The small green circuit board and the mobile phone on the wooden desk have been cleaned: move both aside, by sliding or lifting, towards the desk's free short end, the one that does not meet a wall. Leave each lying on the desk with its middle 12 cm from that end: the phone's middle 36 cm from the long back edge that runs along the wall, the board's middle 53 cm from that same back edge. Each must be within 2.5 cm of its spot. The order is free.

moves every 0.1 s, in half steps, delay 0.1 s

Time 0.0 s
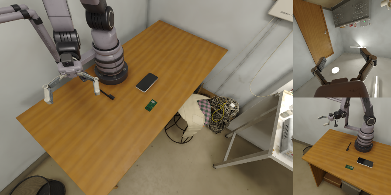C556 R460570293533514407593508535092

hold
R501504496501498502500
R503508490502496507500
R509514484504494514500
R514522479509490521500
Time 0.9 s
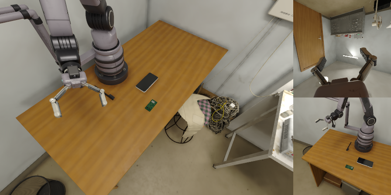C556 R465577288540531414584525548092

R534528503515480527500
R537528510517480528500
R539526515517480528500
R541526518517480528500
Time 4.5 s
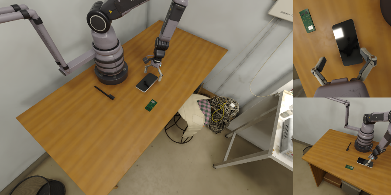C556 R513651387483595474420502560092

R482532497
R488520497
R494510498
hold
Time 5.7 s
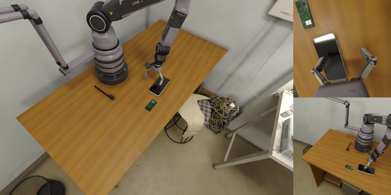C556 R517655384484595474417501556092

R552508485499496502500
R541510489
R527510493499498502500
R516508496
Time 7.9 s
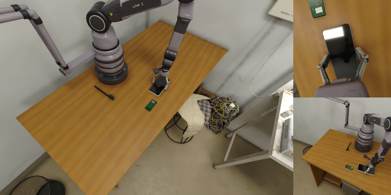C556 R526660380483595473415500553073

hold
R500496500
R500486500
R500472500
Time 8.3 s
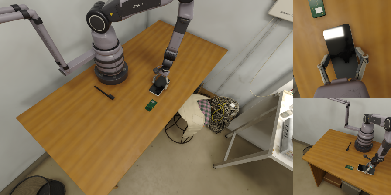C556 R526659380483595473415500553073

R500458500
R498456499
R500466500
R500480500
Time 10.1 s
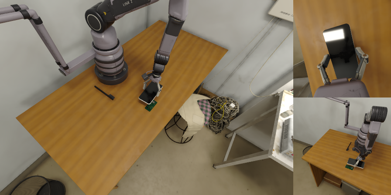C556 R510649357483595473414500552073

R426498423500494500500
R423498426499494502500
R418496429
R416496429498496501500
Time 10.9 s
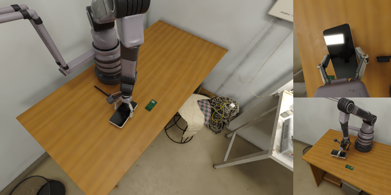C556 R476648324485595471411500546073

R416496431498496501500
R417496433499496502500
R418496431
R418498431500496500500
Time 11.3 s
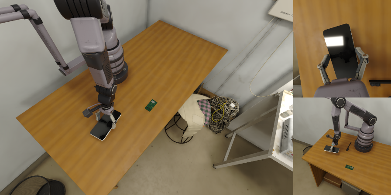C556 R458647309486594470410500543073

R419504434
R426520440498498499500
R437536449498498501500
R461544468499498502500
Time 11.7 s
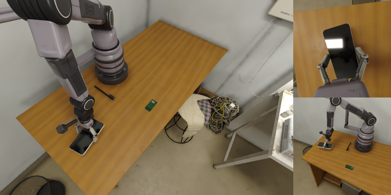C556 R441649295487594470409501541073

R482546484
R493536494
R499524498
R502510501
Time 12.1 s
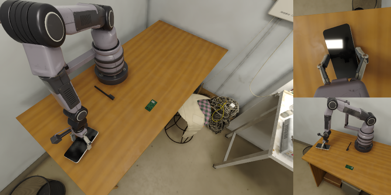C556 R435659290486594469408500540073

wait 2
R500500500
hold
R500502500
R500506500500500500519
hold
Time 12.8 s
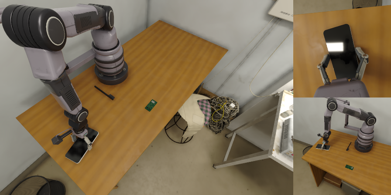C556 R436660290487594469408500540073

hold
hold
hold
hold
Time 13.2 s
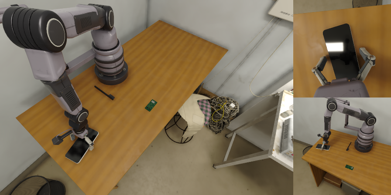C556 R436661290487594469408500540092

R500498500
R500484500
R501464502500498500500
R512446510500494500500
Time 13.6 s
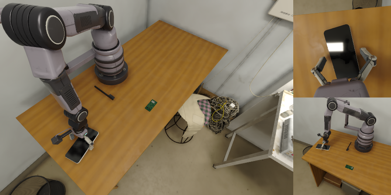C556 R436658290487594469408500540092

R526438520500486500500
R548446536501476502500
R569460551503470503500
R577480557503466503500
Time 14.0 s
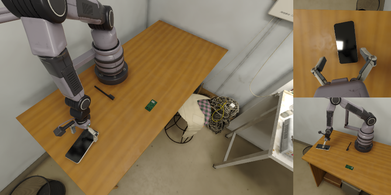C556 R443646296490594468404499527092

R577494559502464501500
R576500557500464500500
R572500554500464500500
R567500550501464498500
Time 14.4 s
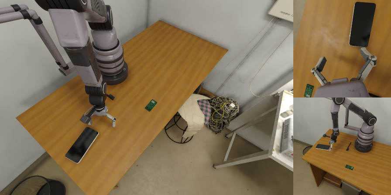C556 R460645308498594467400498501092

R565502549501462498500
R565502549501462498500
R565500549501464498500
R565500549501464498500
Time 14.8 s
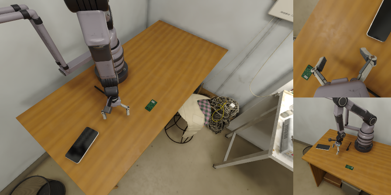C556 R474645319508595468404499473092

R567500550501464498500
R569500551501464498500
R570502553502464501500
R574502556502462501500
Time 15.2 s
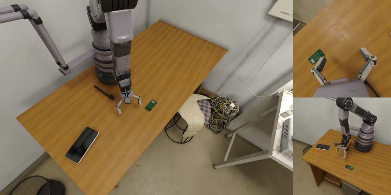C556 R489644331517595472415500448092

R576506555501462498500
R577520551501464498500
R577536543500466500500
R563550526500472500500
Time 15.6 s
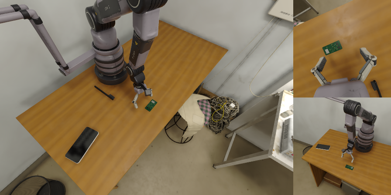C556 R505648342524595478432500426092

R545558511500482500500
R527550499501490498500
R514534496
R505518495
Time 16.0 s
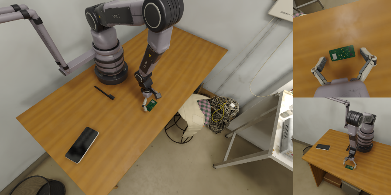C556 R514659344526595481442500419092

hold
hold
hold
R499502502
R501504502500500500470
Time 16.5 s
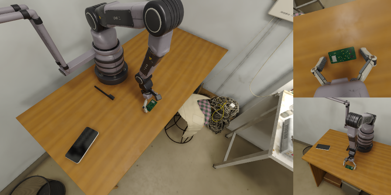C556 R514660344527595481442500419092

R501504502
R502502501
hold
hold
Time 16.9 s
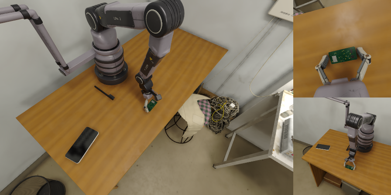C556 R514661344527595481442500419076

hold
hold
hold
R500500500
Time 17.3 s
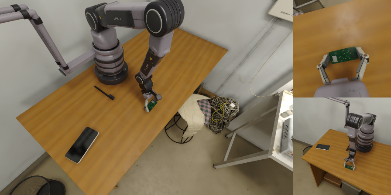C556 R514661344527595481442500419074

R500492500
R500480500
R500466500
R500458500
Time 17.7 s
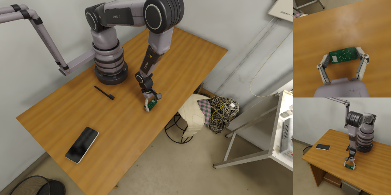C556 R514658344527595481442500419074

R500462500
R500472500
R499486502
R500496500
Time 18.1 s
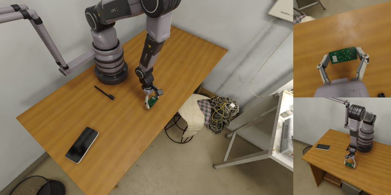C556 R514650344527595481442500419074

hold
hold
R491500487500502500500
R483498470500504500500
R472498451502506501500
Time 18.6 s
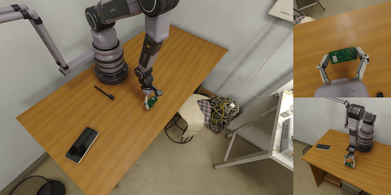C556 R513650342526595481441500419074

R463498433502506499500
R453496416502508499500
R449496407502510499500
R448496404502512499500
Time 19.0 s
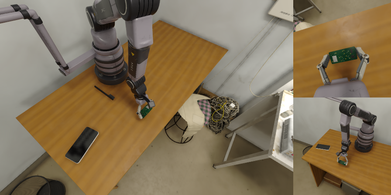C556 R505650327526595482437503423074

R446496404504512499500
R445496406504514501500
R445496406501516502500
R449496409499516502500
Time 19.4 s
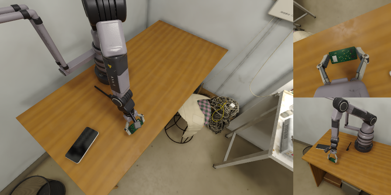C556 R494649306525595482429505429074

R453496414497516503500
R456496419495516503500
R456496419494518500500
R453498416494518500500
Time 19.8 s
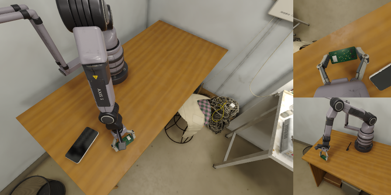C556 R483649287521595477421502438074

R452500414494518500500
R453516416494516498500
R459532424494514498500
R473546449
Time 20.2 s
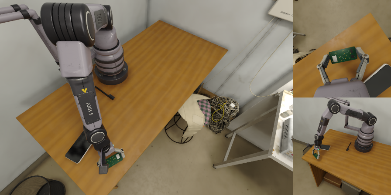C556 R473651269518594470414501448074

R486548475498504499500
R496540491500502500500
R499526496
R500512500
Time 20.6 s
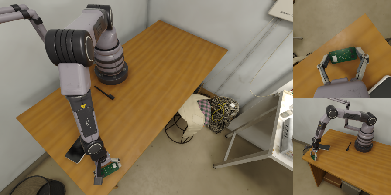C556 R471660264518593469413500451074

hold
hold
hold
R502502501500500500518
hold
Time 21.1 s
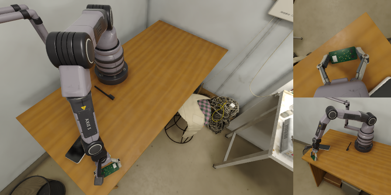C556 R470661264518593469413500451074

hold
hold
hold
hold
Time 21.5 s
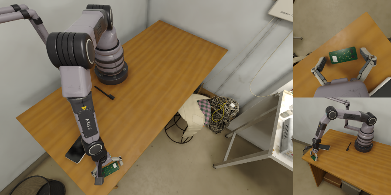C556 R471661264518593469413500451092

R498490499
R497476503
R493454509
R492432512
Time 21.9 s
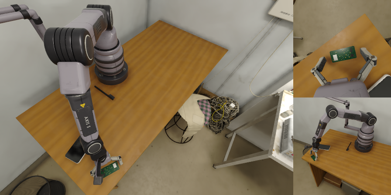C556 R470658265518593469413500451092

R491418516
R491416516
R492428514
R495446511
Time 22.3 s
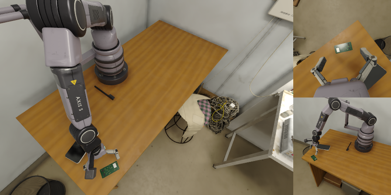C556 R468640268518593469413500451092

R498468506
R499488502
hold
hold
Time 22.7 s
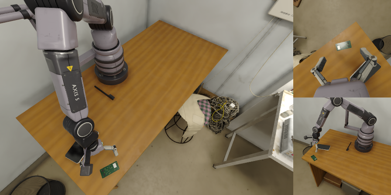C556 R468634269518593469413500451092

hold
hold
hold
hold
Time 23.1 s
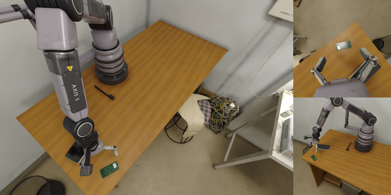C556 R468634269518593469413500451092

hold
hold
hold
hold
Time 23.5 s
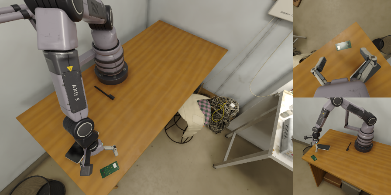C556 R468635269518593469413500451092

done
